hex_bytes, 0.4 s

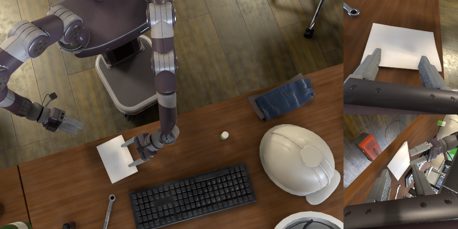R -385 1326 223, 80 53 -27, 59 -77 24, 45. L -185 1391 121, -76 57 -31, -37 0 93, 76. Camera 1418, -1 98 21, 100 1 0

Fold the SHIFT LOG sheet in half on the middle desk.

8048027FB80080080085B9308CB52F800800800304
